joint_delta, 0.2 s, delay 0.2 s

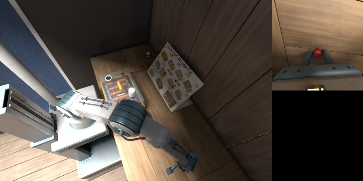R joints 50 54 4 86 10 36 -69, 498 -418 29, 17 4 -98, -25 97 0, 39. Torso joints 544. Base. Camera 234 -402 881, 21 51 -83, 92 -38 0

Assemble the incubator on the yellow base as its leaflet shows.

R500500500500500501500474 B500500500
